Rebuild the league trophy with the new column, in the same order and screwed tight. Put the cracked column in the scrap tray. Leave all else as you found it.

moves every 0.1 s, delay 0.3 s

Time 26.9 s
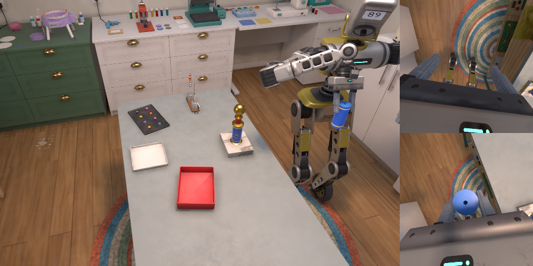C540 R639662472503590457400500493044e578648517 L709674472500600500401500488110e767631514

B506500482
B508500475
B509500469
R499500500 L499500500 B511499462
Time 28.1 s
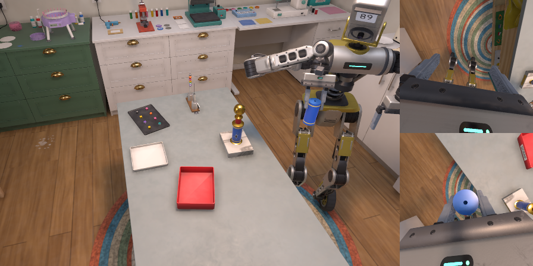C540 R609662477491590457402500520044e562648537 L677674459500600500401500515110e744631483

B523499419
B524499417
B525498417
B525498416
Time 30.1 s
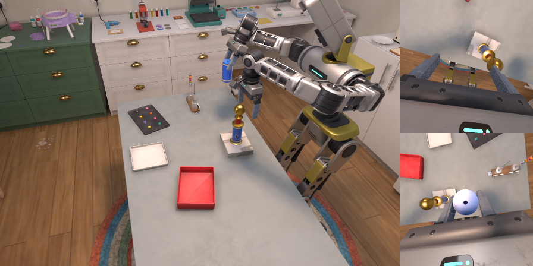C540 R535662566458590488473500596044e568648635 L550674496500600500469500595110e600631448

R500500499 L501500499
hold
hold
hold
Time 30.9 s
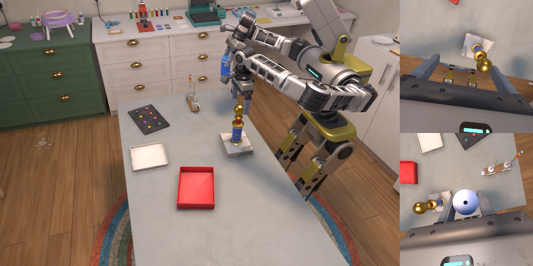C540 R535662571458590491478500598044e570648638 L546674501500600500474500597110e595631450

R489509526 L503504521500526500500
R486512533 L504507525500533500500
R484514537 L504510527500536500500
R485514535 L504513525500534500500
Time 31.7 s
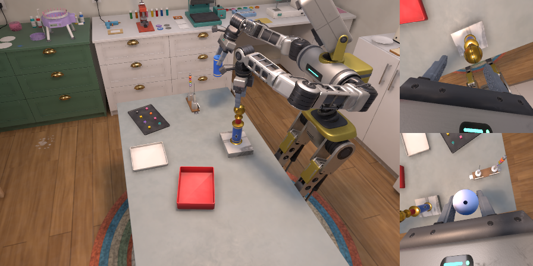C540 R526670592458590490478500598044e584651651 L548679517500600500543500590080e590634458

R500500502 L500501501
R500500500
hold
hold
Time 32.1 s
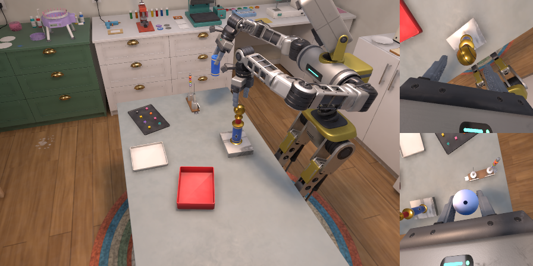C540 R524672596458590490478500598044e588652654 L549682520500600500560500580080e589636460

hold
L500504500
L500508500500499500500
L500515500
L500521500500498500500
L500525500
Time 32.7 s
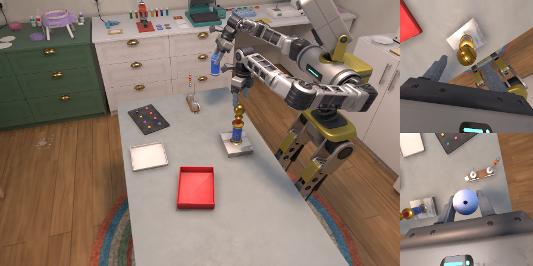C540 R524672596458590491478500598044e588652654 L549683520500600500560500580080e588637460

L500526500500499500500
L500523500
L500518500500499500500
L500511500
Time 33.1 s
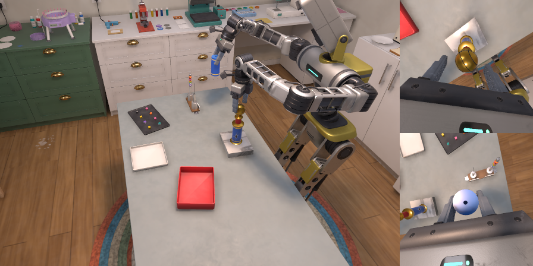C540 R524672596458590490478500598044e588652654 L549692520500600500558500582080e588642460

L500506500
L500503500
L500501500
hold
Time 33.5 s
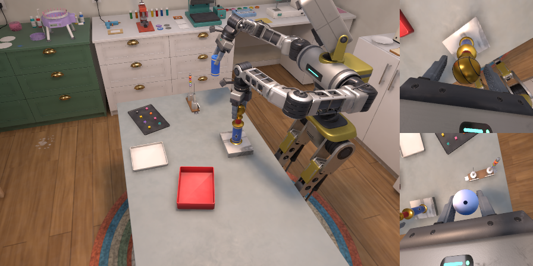C540 R524672596458590490478500598044e588652654 L549698520500600499557500582080e587645459

L500499500500500500460
L500499500500500500460
L500500500500500500460
L500500500500500501490
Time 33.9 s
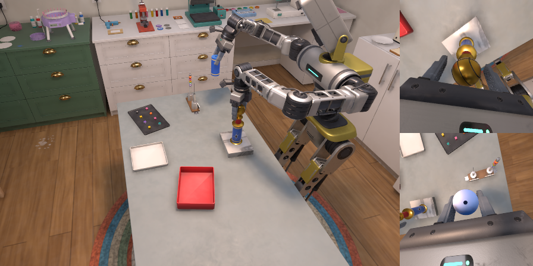C540 R524672596457590490478500598044e588652654 L549699520500600499557500582080e587645459

L500500500500500501490
L500500500500500500490
hold
hold
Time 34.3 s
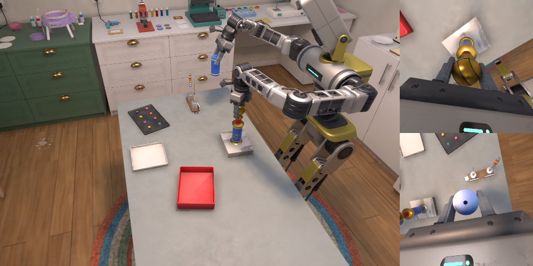C540 R524672596458590490478500598044e588652654 L549699520500600500557500582051e587645459

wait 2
L500500500500477500500
L500500500500454500500e501494500
L500500500500445500500
L500500500500444500500
L500500500500444500500
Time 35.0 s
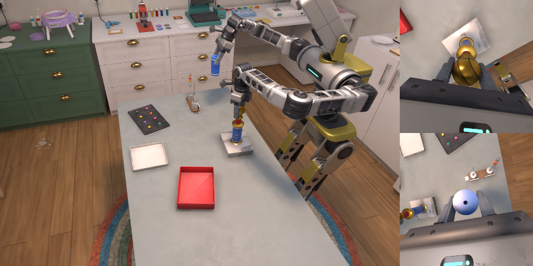C540 R524672596458590490478500598044e588652654 L549699520500600500546500589051e587645459

L500500500500444500500
L500500500500444500500
L500500500500444500500
L500500500500445500500e501493501
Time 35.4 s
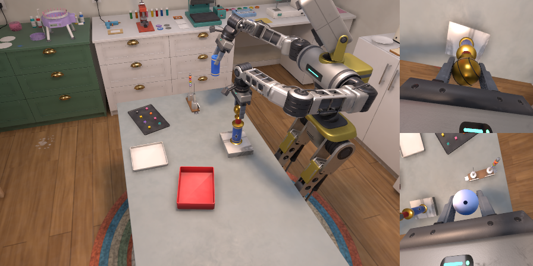C540 R524672596457590490478500598044e588652654 L549699520500600500456500590051e588643459

L500500500500445500500
L500500500500444500500
L500500500500444500500
L500500500500444500500
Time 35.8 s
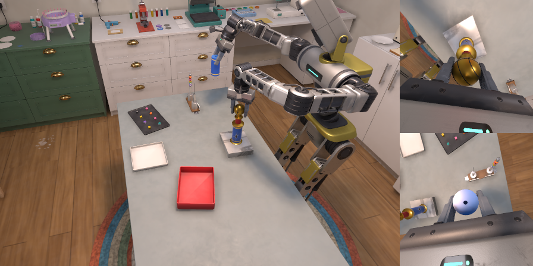C540 R524672596457590491478500598044e588652654 L549699520500600500408500538051e588641459

L500501500500444500500
L500501500500445500500
L500501500500445500500e501490503
L500501500500444500500
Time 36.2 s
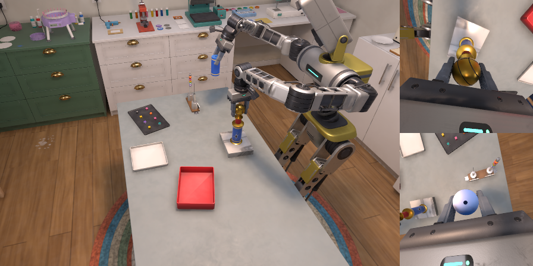C540 R524672596457590490478500598044e588652654 L549699520500600500414500448051e588638460

R500500500 L500501500500444500500
L500501500500444500500
L500501500500444500500
L500501500500445500500
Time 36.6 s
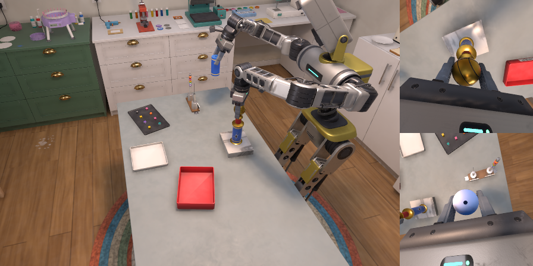C540 R524672596457590490478500598044e588652654 L549699520500600500480500402051e589634461

L500501500500445500500
L500501500500444500500
L500501500500444500500
L500501500500444500500e503488506
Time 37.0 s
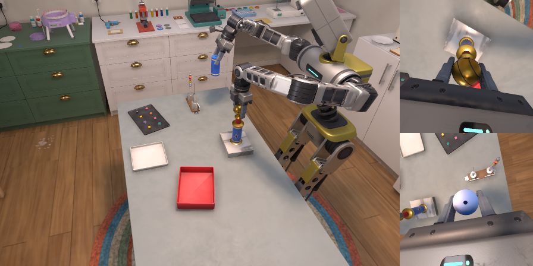C540 R524672596458590491478500598044e588652654 L549699520500600500550500414051e590632461

L500501500500448500500
L500501500500467500500
hold
hold
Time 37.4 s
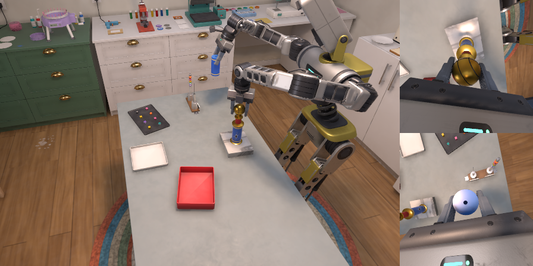C540 R524672596457590490478500598044e588653654 L549699520500600500599500489051e591626464

hold
L500501500500500500516
hold
L500501500500501500500
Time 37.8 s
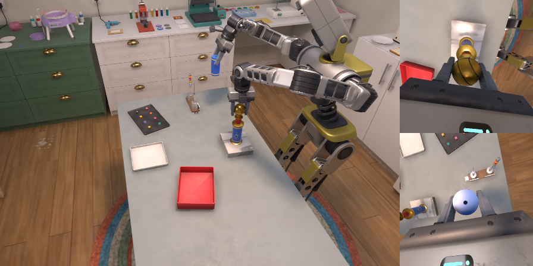C540 R524672596457590490478500598044e588652654 L549699520500600500600500508051e591626464

hold
L500499500500513500500
L500499500500535500500
L500500500500550500500
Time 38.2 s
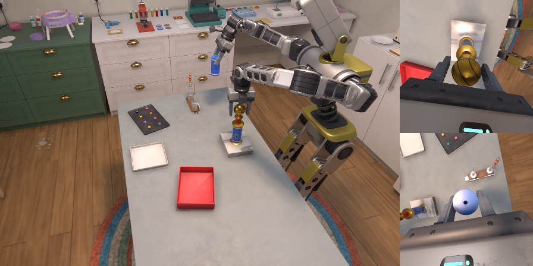C540 R524672596458590490478500598044e588653654 L549699520500600500600500508067e591626464

L499500500500555500500
L500500500500555500500
L500500500500555500500
L500500500500556500500
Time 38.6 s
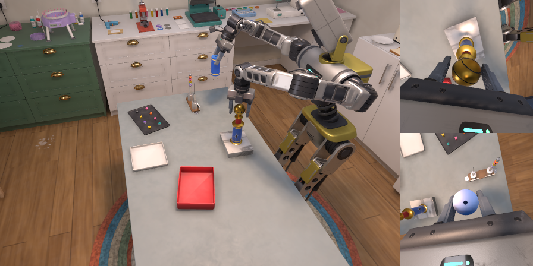C540 R524672596457590490478500598044e588653654 L549699520500600500590500456067e590629463

L500500500500556500500
L500500500500555500500
L500500500500555500500
L500500500500556500500e499504499
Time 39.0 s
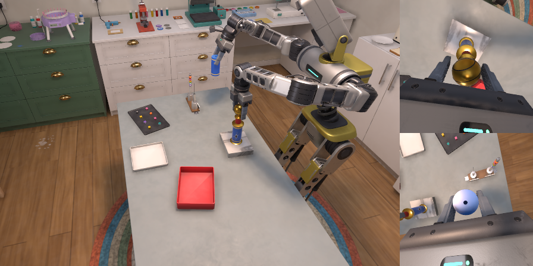C540 R524672596458590490478500598044e588653654 L549699520500600500527500404067e589633461

L500500500500556500500
L500500500500556500500
L500500500500555500500
L500500500500555500500
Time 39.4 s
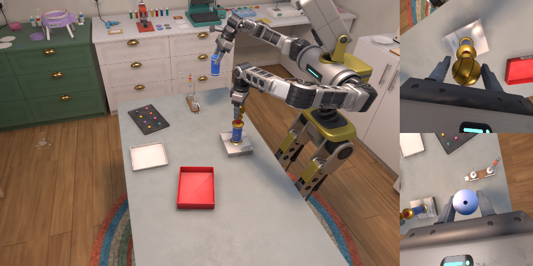C540 R524672596457590490478500598044e588652654 L549699520500600500448500415067e589636460

L500500500500556500500
L500500500500556500500
L500500499500555500500
L500500500500555500500
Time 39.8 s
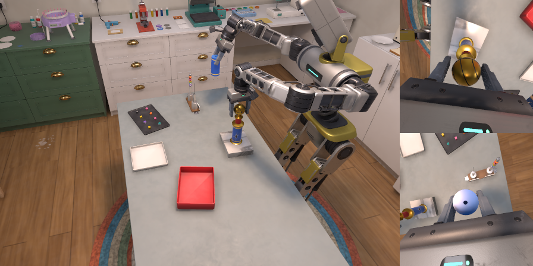C540 R524672596458590490478500598044e588652654 L549699520500600500400500492067e588640460

L500500500500556500500
L500500500500556500500
L500500500500555499500e500501500
L500500500500555500500
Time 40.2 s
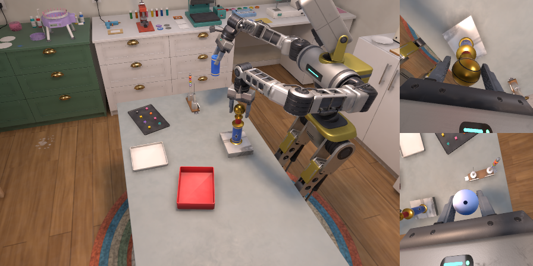C540 R524672596458590490478500598044e588652654 L549699520499600500420500560067e588642459

L500500500500556500500
L500500500500556500500
L500500500500556500500
L500500500500543500500
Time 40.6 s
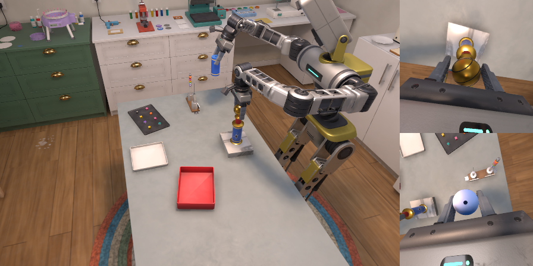C540 R524672596457590490478500598044e588652654 L549699520500600500490500599067e588643459

L500500500500521500500
hold
hold
L500500500500500500460
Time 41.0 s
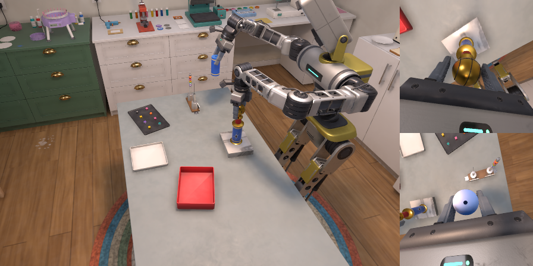C540 R524672596458590490478500598044e588652654 L549699520500600500556500583067e587645459

L500500500500500500460
L500500500500499500460
L500500500499499500490
L500500500499488500490
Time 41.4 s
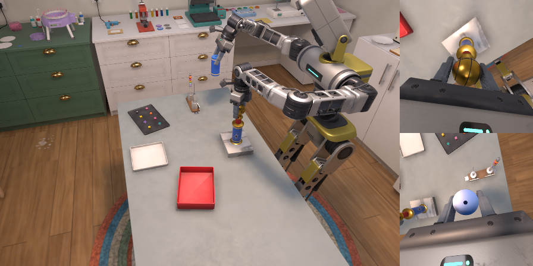C540 R524672596458590490478500598044e588652654 L549699520500600500558500582051e587645459

L500500500500466500490
L500500500500450501500
L500500500500445501500
L500500500499444500500e501493501
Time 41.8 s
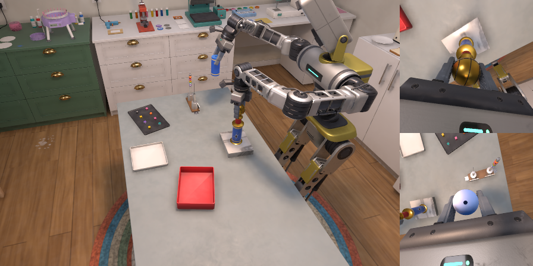C540 R524672596457590490478500598044e588652654 L549699520500600500537500593051e587645459

L500500500500444500500
L500500500500444500500
L500500500500444500500
L500500500500445499500
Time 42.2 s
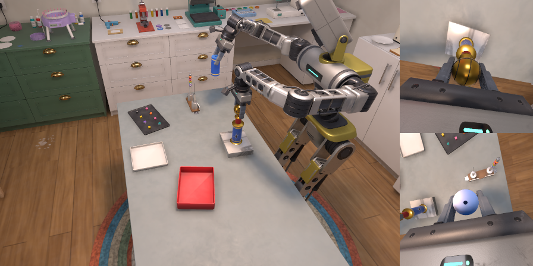C540 R524672596457590491478500598044e588652654 L549699520500600500456500590051e588643459

L500500500500445499500
L500500500500444500500
L500500500500444500500e501491502
L500500500500444499500
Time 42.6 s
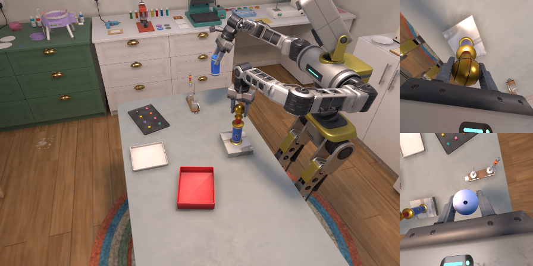C540 R524672596457590490478500598044e588652654 L549699520500600500408500539051e588641459

L500500500500444499500
L500500500500444499500
L500500500500445500500
L500500500500445500500
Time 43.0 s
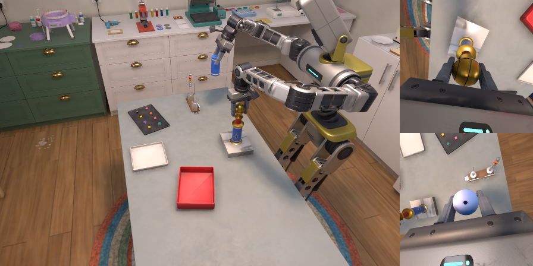C540 R524672596457590490478500598044e588652654 L549699520500600500414500448051e588638460

L500500500500444500500
L500500500500444500500
L500500500500444500500e502490503
L500500500500444500500
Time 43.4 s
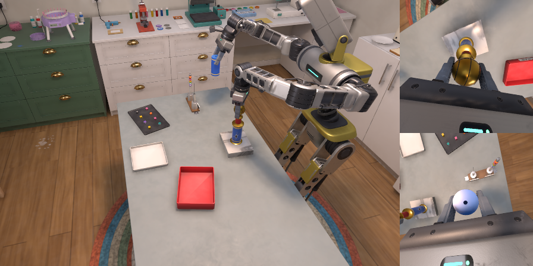C540 R524672596457590490478500598044e588652654 L549699520500600500470500405051e589636460

L500500500500444500500
L500500500500445500500
L500500500500445500500
L500500500500444500500
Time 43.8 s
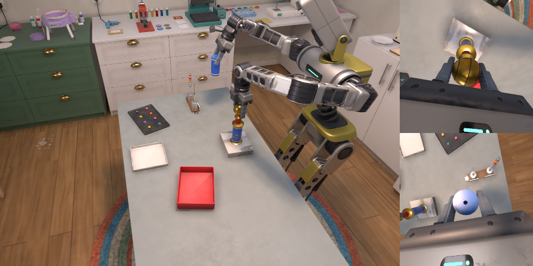C540 R524672596458590490478500598044e588653654 L549699520500600500559500420051e590631462

L500500500500444500500
L500500500500457500500
L500500500500479500500
hold
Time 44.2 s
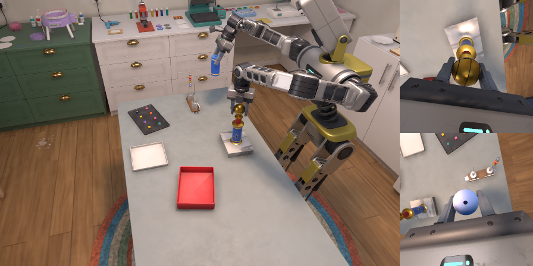C540 R524672596457590490478500598044e588653654 L549699520500600500598500479051e590629463

hold
L500500500500500500516
hold
hold
